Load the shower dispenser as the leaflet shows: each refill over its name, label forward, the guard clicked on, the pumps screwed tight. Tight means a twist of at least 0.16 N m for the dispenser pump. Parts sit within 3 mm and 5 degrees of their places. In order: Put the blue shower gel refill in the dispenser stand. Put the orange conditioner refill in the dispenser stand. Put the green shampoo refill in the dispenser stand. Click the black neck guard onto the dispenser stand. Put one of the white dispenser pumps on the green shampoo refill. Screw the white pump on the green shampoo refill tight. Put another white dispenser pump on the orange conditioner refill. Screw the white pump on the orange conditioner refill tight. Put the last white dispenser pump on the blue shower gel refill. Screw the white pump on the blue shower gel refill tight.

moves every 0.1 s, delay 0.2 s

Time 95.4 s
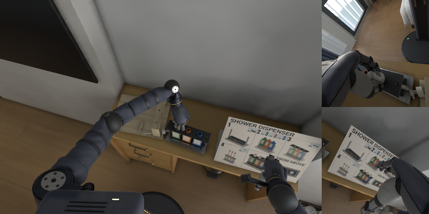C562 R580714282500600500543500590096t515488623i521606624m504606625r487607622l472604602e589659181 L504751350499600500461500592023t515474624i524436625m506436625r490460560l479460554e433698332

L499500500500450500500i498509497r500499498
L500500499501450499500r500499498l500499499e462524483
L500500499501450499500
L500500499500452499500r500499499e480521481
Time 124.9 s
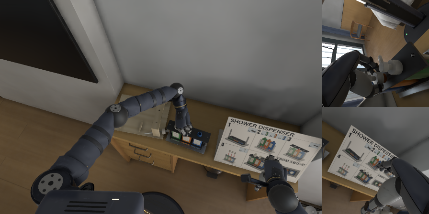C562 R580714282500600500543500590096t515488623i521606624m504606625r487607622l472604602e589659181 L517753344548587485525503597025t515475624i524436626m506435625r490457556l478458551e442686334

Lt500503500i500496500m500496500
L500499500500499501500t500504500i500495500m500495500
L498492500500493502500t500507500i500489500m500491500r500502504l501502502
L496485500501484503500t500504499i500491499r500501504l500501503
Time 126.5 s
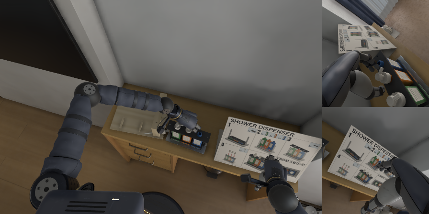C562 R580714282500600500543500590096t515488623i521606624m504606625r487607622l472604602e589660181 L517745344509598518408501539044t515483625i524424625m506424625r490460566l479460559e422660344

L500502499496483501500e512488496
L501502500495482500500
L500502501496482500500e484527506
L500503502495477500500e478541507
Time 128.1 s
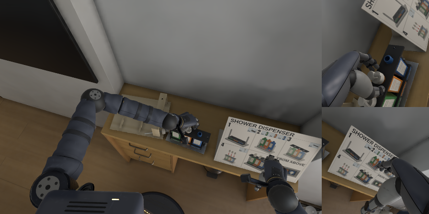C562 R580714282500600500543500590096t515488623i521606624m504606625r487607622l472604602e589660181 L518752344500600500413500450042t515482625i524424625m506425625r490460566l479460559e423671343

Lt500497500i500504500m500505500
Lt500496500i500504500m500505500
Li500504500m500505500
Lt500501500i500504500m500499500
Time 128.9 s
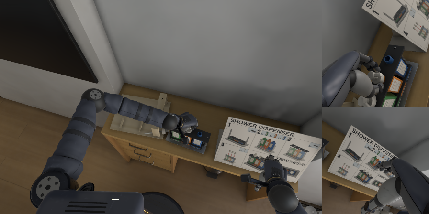C562 R580714282500600500543500590096t515488623i521606624m504606625r487607622l472604602e589660181 L518752344500600499414500449028t515476624i524434626m506432626r490460566l479460559e423671343

L499497500500492500500
L500498500500486500500t501489498i499504499m499506498r500500497l501500497
L500498499501483500500t502488497i499505499m499508497r500500497
L500498500501484500500t503486497i499506499m499509497r500500497l501499498
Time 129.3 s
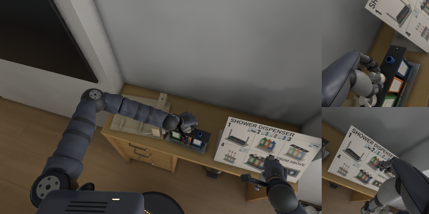C562 R580714282500600500543500590096t515488623i521606624m504606625r487607622l472604602e589660181 L518751344500600499417500444025t514474624i524435625m507433626r490460564l478460558e423671343

L499499500500497500500t504484496i499506498m500510496r500500497l500500498
L499499501500511500500t505482495i499507498m500511496r500500497l500500498
L499499501500518500500t505481495m499512496l500500498
L499498500500519500500r500499498l500499498e496489502
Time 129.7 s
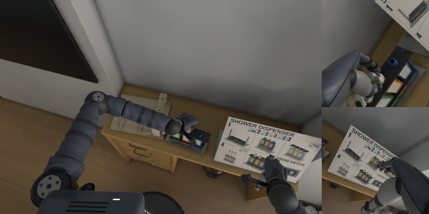C562 R580714282500600500543500590096t515488623i521606624m504606625r487607622l472604602e589660181 L518751344500600500428500431024t512473624i523437625m506433626r490460560l479460555e425674343

L500499499500519500500l500499498
L500499500500519500500
L500499500500519500500t500482494r499499499l500499499
L499499500500519500500
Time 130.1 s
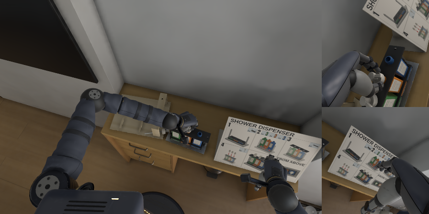C562 R580714282500600500543500590096t515488623i521606624m504606625r487607622l472604602e589659181 L518751344500600500412500453023t517473624i524436625m505434626r490459558l479459552e423670343

L499499500500519500500e507482501
Re500500500 L500498500500518500500t498482495r500499499
L500498500500512500500
hold
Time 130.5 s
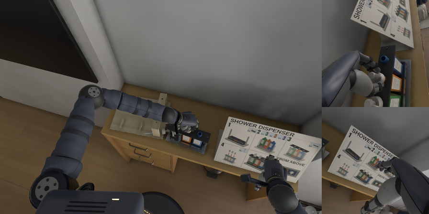C562 R580714282500600500543500590096t515488623i521606624m504606625r487607622l472604602e589660181 L518751344500600500402500480023t517473624i524436625m505434626r490458557l478458551e424664344

hold
hold
L500499500
L501500499t498482494m501510495
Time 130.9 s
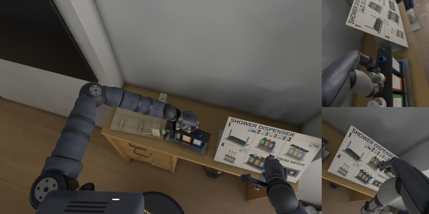C562 R580714282500600500543500590096t515488623i521606624m504606625r487607622l472604602e589659181 L518751344500600500401500490023t516473624i524436625m505434626r490458556l478458551e426661344

L501502499
L501504499500501500500
L500505500t498485496i499505499m500509497r500499499
L500506500500502500500t498483495i499505498m499510496
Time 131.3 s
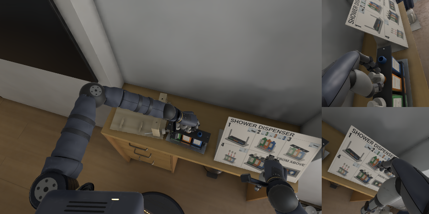C562 R580714282500600500543500590096t515488623i521606624m504606625r487607622l472604602e589659181 L518751344500600500401500490023t515473624i524436625m506434625r490458556l478458551e426662344

L499506501500504500500t499481495i499506498
L499505501500507500500i499505498
L500505501500513501500
L500505501500518501500e492530499
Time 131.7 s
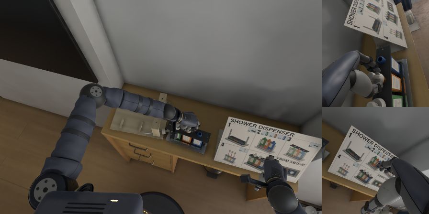C562 R580714282500600500543500590096t515488623i521606624m504606625r487607622l472604602e589659181 L518752344500600500400500493023t514474624i523437624m506434625r490457556l478458551e426662344

L500505501499521500500e490539497
L499505501499526500500e493544493
L499505501500533500500e504542490
L499506501500539500500e519530490
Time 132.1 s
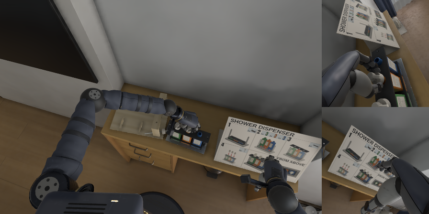C562 R580714282500600500543500590096t515488623i521606624m504606625r487607622l472604602e589660181 L518752344500600500401500517023t514474624i523437624m506435625r490457556l478458551e423671343

L500506500499541500500e533517490
L501505500499542500500e542509488
L501505500499543501500e550505484
L500505499500540501500e551501482
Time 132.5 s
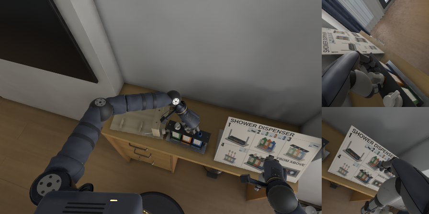C562 R579714282500600500543500590096t515488623i521606624m504606625r487607622l472604602e589659181 L518752344500600500423500564023t514474624i523437624m506434625r490457556l478458551e429683339

L501505499500535501500
L501505499499526501500
L501505499499513500500
hold
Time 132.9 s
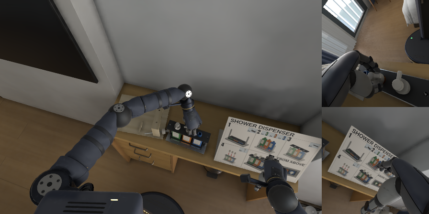C562 R580714282500600500543500590096t515488623i521606624m504606625r487607622l472604602e589659182 L518752344500600500470500595023t514474624i523437624m506435625r490457556l478458551e449683332

hold
L501502499t499484496i500504499m500507498
L501501500t499494499i500502500m500503499
L501501500t500501500i500499500m500499500
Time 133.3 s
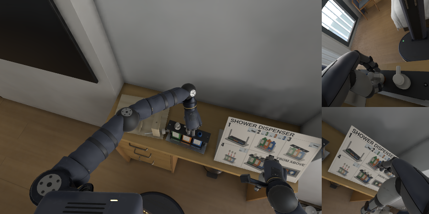C562 R579714282500600500543500590096t515488623i521606624m504606625r487607622l472604602e589659181 L518752344500600500480500598023t515474624i523437624m506435624r490457556l478458551e454683329

Lt500502500i499498500m500499500
Lt499503500i499497500m500497500
Lt499504500i500496500m500496500
Lt500507500i500491500m500492500r500501502l500500502
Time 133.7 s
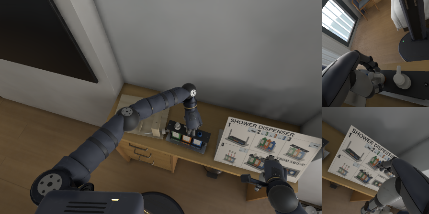C562 R580714282500600500543500590096t515488623i521606624m504606625r487607622l472604602e589659181 L518752344500600500481500598027t515476624i524435625m506433625r490457556l478458551e454683329

Lr500502506l501502505
L499500500t500503500i500494501r500502504l500501503
Lt500501500r500503504l501502505
Lm501499500r500502504
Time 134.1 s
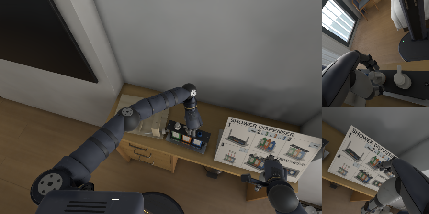C562 R580714282500600500543500590096t515488623i521606624m504606625r487607622l472604602e589659181 L518752344500600500481500598041t515482624i523426625m506426625r490458558l478459553e454683329

hold
Ll500500502
Lr500499502e500504499
Le500508498
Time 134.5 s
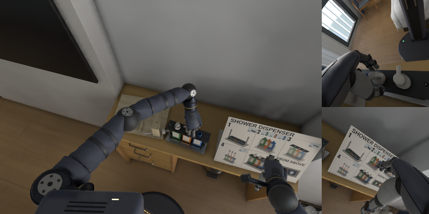C562 R580714282500600500543500590096t515488623i521606624m504606625r487607622l472604602e589659181 L518752344500600500481500598044t515483624i523424626m506424625r490461564l479461558e454683329

Le500509497
Le500509496
hold
Le501507497
